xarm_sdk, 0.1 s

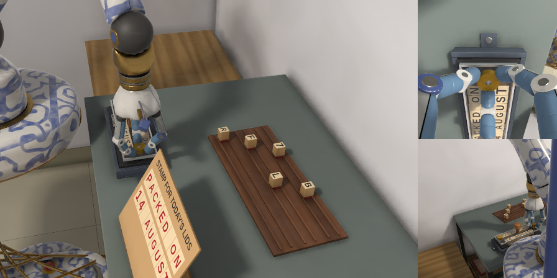R 338 -115 861, 0 1 -100, -87 50 1, 21, tips 0 -18 146, 17 9 146, -15 9 146. Base. Camera 242 -929 1499, 23 76 -61, 96 -27 3
arm.set_servo_cartesian([338.0, -115.1, 861.4, 179.7, 0.6, -119.8])
arm.set_gripper_position(123)
arm.move_thumb(0.0, -17.9, 146.0)
arm.move_index(16.7, 9.3, 145.9)
arm.move_middle(-15.2, 9.4, 145.9)
base.move(0.0, 0.0, 0.0)

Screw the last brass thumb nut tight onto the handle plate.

arm.set_servo_cartesian([337.9, -114.9, 861.4, 179.7, 0.6, -119.1])
arm.set_gripper_position(40)
arm.move_thumb(0.0, -17.4, 145.5)
arm.move_index(15.7, 8.2, 145.4)
arm.move_middle(-14.2, 9.5, 145.4)
base.move(0.2, 0.0, 0.0)
